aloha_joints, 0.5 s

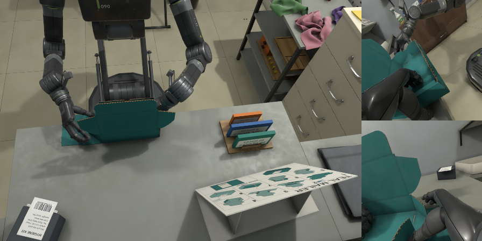R joints 7 14 -3 112 41 -46 33, 511 -136 840, 34 76 -56, 94 -27 21, 96, tips 14 -9 124, 21 102 125, 4 102 125, -13 103 122, -27 99 105. L joints 45 22 -31 88 69 -90 -53, 487 97 817, 2 0 -100, -2 100 0, 72, tips 15 -3 124, 21 -90 125, 4 -90 125, -13 -91 122, -27 -92 108. Torso joints 256. Base. Camera 1074 32 1800, -49 16 -86, 16 98 9
[0.778, 0.375, -0.538, 1.534, 1.198, -1.577, -0.917, 0.75, 0.015, -0.003, 0.124, 0.021, -0.090, 0.125, 0.004, -0.090, 0.125, -0.013, -0.091, 0.122, -0.027, -0.092, 0.108, 0.117, 0.246, -0.055, 1.949, 0.719, -0.798, 0.577, 1.00, 0.014, -0.009, 0.124, 0.021, 0.102, 0.125, 0.004, 0.102, 0.125, -0.013, 0.103, 0.122, -0.027, 0.099, 0.105, 0.256, 0.000, 0.000, 0.000]

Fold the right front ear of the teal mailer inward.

[0.775, 0.374, -0.559, 1.522, 1.166, -1.574, -0.912, 0.77, 0.015, -0.003, 0.124, 0.021, -0.091, 0.125, 0.003, -0.092, 0.127, -0.013, -0.091, 0.122, -0.028, -0.093, 0.108, 0.196, 0.302, -0.199, 1.893, 0.926, -0.817, 0.445, 1.00, 0.016, -0.009, 0.124, 0.020, 0.103, 0.125, 0.004, 0.102, 0.125, -0.013, 0.103, 0.122, -0.028, 0.101, 0.104, 0.255, 0.000, 0.000, 0.000]
